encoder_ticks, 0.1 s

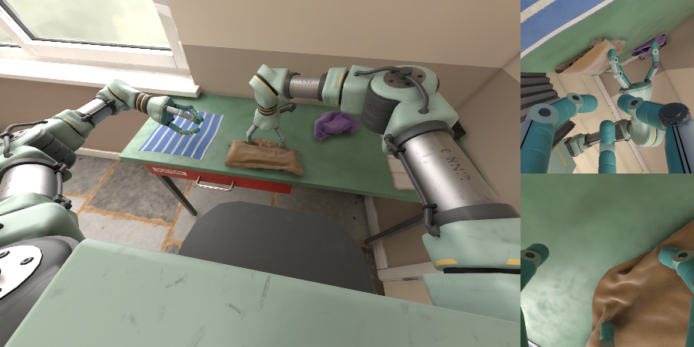R joints 94 -2 -106 69 -118 84 48, 589 74 771, 24 1 -97, -97 -2 -24, 124, tips 0 -75 147, 59 34 147, -58 34 147. L joints 65 58 -68 63 -63 102 -36, 525 308 850, 1 -94 -34, 100 1 0, 26, tips 0 21 147, 18 -10 146, -18 -10 146. Torso joints 223. Base. Head 10 56. Camera 96 15 1247, 55 9 -83, 17 -99 0
3116,2022,839,2829,703,3004,2591,124,0,-75,147,59,34,147,-58,34,147,2789,2712,1270,2768,1333,3205,1640,26,0,21,147,18,-10,146,-18,-10,146,223,0,0,2048,2161,2684

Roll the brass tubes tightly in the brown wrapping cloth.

3105,2023,834,2833,690,2992,2606,124,0,-75,146,59,34,146,-58,33,147,2789,2712,1270,2768,1333,3205,1640,26,0,21,146,18,-11,146,-18,-11,146,223,0,0,2048,2160,2684
